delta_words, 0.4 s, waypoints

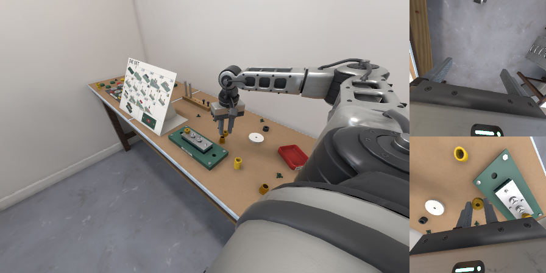R 82 374 478, 1 100 0, -96 1 -28, 26. L -424 122 66, 0 100 0, -70 0 -72, 110. Base. Head -46 40. Camera 1265, 0 64 76, 100 0 0

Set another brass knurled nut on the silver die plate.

R left 74 down 10 near 18 ccw 24 close 26 L left 1 B500500500 E500500
